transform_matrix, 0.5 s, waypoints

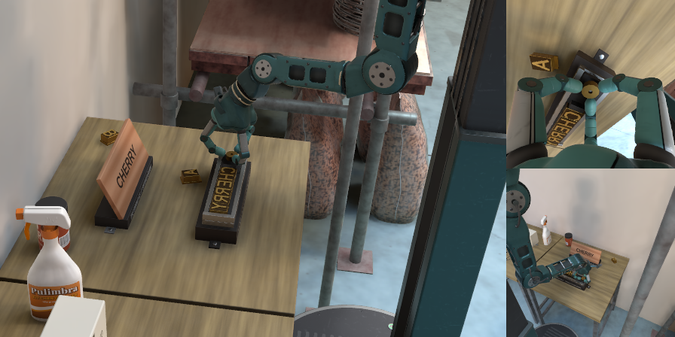R 375 -89 809, 0 0 -100, -100 -1 0, 28, tips 0 -23 136, 19 11 136, -19 11 136. Camera 227 1406 1791, 5 -83 -56, -99 -11 6
matrix: 0.014 -1.000 -0.001 0.375 -1.000 -0.014 0.000 -0.089 0.000 0.001 -1.000 0.809; gripper: 0.028; thumb: 0.000 -0.023 0.136; index: 0.019 0.011 0.136; middle: -0.019 0.011 0.136

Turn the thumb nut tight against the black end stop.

matrix: 0.846 -0.534 -0.002 0.375 -0.534 -0.846 -0.004 -0.090 0.000 0.004 -1.000 0.808; gripper: 0.032; index: 0.021 0.012 0.137; middle: -0.021 0.012 0.137
